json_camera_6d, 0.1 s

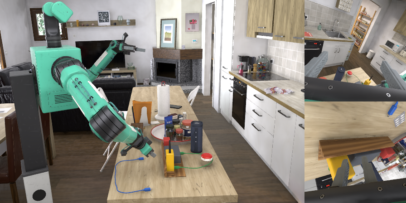R -2 266 1436, 46 51 72, -54 -49 69, 27. L -96 -347 1852, 78 21 -59, -62 4 -79, 110. Base. Camera 767, -3 -96 -27
{"right": {"position": [-0.002, 0.266, 1.436], "rotation": [-0.707, 0.706, -0.046, -0.535, -0.491, 0.688], "gripper": 0.027}, "left": {"position": [-0.096, -0.347, 1.852], "rotation": [0.142, -0.976, -0.167, -0.616, 0.045, -0.787], "gripper": 0.110}, "base": [0.000, 0.000, 0.000]}

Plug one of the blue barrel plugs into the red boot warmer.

{"right": {"position": [-0.007, 0.309, 1.393], "rotation": [-0.821, 0.567, -0.068, -0.378, -0.449, 0.809], "gripper": 0.027}, "left": {"position": [-0.096, -0.347, 1.852], "rotation": [0.141, -0.976, -0.167, -0.616, 0.046, -0.786], "gripper": 0.110}, "base": [0.000, 0.000, 0.000]}
